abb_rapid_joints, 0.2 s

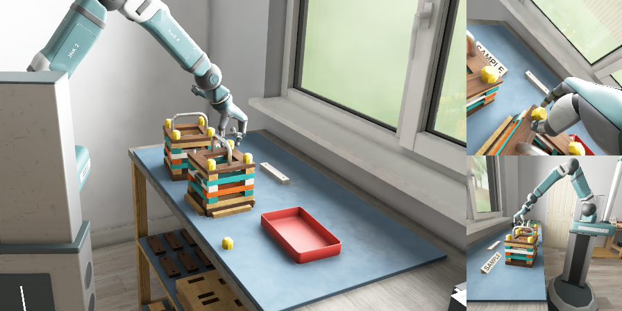R joints 63 28 108 13 1, 326 -489 174, -4 10 -99, 44 -89 -11, 21, tips 15 21 125, 15 70 126, 6 44 74. Torso joints 663. Base. Camera -1079 -396 714, 92 -7 -38, -6 -100 3
MoveAbsJ [63.1,28.5,108.2,12.7,1.1], vmax, fine, tool0;
g_MoveTo 20.6;
Set_thumb [15.5,21.4,124.9];
Set_index [15.3,70.1,125.8];
Set_middle [6.2,43.9,73.8];
Set_torso [662.7];
Set_base [0.0,0.0,0.0];

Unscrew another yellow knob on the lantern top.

MoveAbsJ [64.6,27.1,112.7,6.9,26.9], vmax, fine, tool0;
g_MoveTo 0.0;
Set_thumb [15.0,30.6,124.9];
Set_index [15.5,62.5,125.7];
Set_middle [6.1,43.9,73.4];
Set_base [0.1,0.0,0.0];
